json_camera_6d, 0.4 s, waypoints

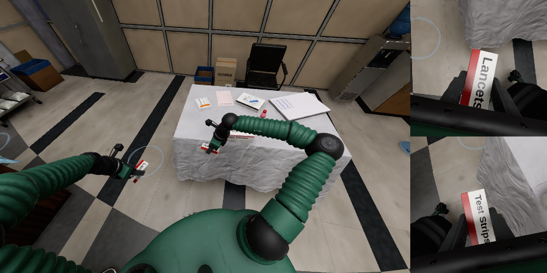R 27 68 776, -29 50 82, 38 -73 57, 40. L -340 173 693, 17 33 93, 88 37 -29, 45. Base. Camera 848, 0 -62 -79
{"right": {"position": [0.027, 0.068, 0.776], "rotation": [-0.880, -0.475, -0.024, 0.376, -0.727, 0.575], "gripper": 0.040}, "left": {"position": [-0.340, 0.173, 0.693], "rotation": [0.443, -0.867, 0.227, 0.881, 0.374, -0.290], "gripper": 0.045}, "base": [0.000, 0.000, 0.000]}

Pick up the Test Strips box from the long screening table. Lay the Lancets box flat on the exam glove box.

{"right": {"position": [0.029, 0.068, 0.776], "rotation": [-0.880, -0.475, -0.025, 0.377, -0.727, 0.574], "gripper": 0.031}, "left": {"position": [-0.338, 0.173, 0.692], "rotation": [0.443, -0.868, 0.225, 0.881, 0.375, -0.288], "gripper": 0.037}, "base": [0.057, -0.082, -0.213]}
